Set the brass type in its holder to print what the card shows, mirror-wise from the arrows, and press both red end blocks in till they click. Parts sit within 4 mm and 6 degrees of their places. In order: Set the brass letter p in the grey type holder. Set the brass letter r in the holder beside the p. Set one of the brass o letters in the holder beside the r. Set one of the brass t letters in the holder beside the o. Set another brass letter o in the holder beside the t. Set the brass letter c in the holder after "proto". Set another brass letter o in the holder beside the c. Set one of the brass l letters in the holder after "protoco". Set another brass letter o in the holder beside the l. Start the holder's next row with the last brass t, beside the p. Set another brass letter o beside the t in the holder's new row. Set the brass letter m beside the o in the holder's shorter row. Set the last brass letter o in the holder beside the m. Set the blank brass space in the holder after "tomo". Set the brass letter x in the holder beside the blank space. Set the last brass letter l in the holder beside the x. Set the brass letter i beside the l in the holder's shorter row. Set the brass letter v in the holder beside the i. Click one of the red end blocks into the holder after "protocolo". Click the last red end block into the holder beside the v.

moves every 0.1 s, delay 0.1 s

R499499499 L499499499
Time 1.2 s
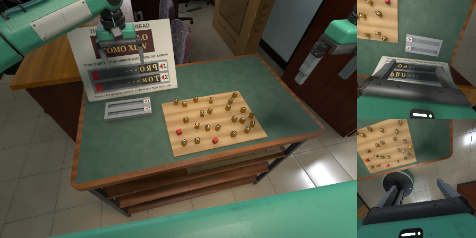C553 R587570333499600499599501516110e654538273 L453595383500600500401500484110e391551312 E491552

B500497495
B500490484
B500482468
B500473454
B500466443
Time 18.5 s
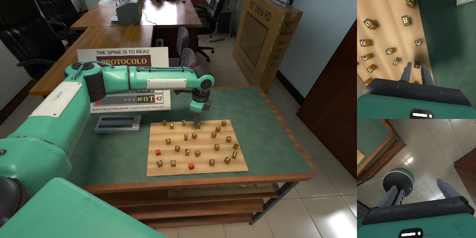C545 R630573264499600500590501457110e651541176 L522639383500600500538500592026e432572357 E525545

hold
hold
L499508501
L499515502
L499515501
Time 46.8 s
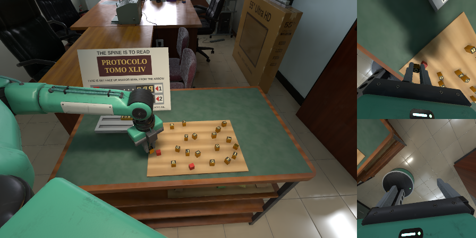C545 R630573264499600500590501457110e652541177 L471637347500600500575500566017e381570335 E525545

L457500542500478500500
L458500542501478500500
L458500542501478501500
L457500541500478501500
L457500541500478500500
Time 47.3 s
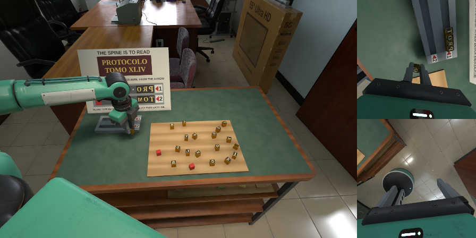C545 R630573264499600500590501457110e652541177 L445637374500600499536501593017e368565323 E525545

L458500541501478500500
L460499540501479501500
L464499536501481501500
L475499524501487500500
L487499512501493500500
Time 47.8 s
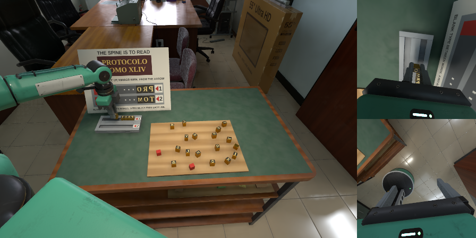C545 R630573264499600500590501457110e652541176 L426638393501600500503500600017e367565322 E525545

L495499504
hold
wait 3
L501499499
hold
L501499499
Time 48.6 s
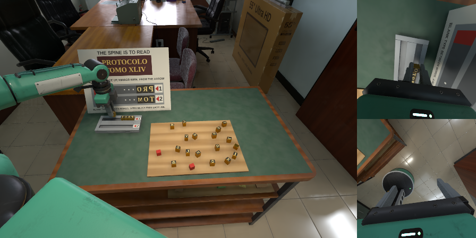C545 R630573264499600500590501457110e652541177 L424638395501600500499500600017e367566322 E525545

hold
hold
hold
L509506499500499500500
L517513499e511502513
L513513499
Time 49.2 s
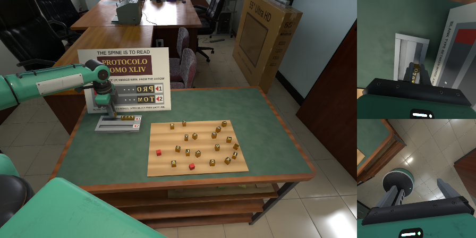C545 R630573264499600500590501457110e652541177 L426639395501600500498500600017e368566323 E525545

L505510499
L501508499
L501506499
L501503499
hold
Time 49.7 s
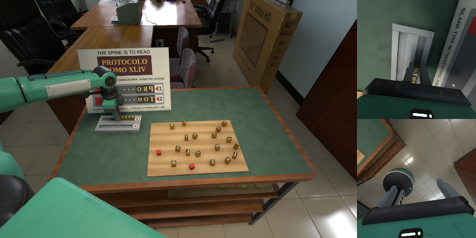C545 R630573264499600500590501457110e652541177 L430645395500600500498500600017e371567325 E525545

hold
L500500499500500500510
L500500499500500500509
hold
hold
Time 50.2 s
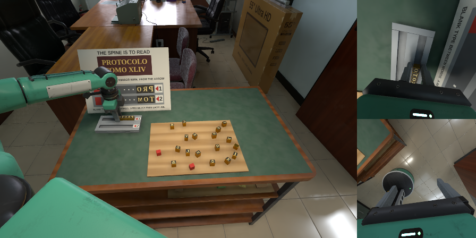C545 R630573264499600500590501457110e652541177 L430646395500600500498500600026e371567326 E525545

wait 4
L499499500
hold
hold
hold
L500492499
L501486499
L506483499
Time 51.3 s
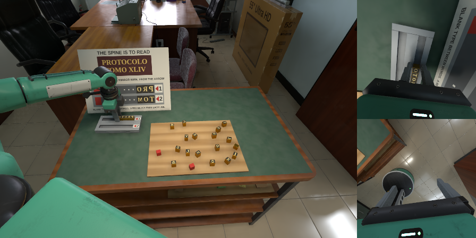C545 R630573264499600500590501457110e652541176 L429643395500600500498500600026e370566325 E525545

L515485498500499500500
L534490496500498500500
L550495494500497500500
L561498494500497500500
L564500493500496500500e536506530
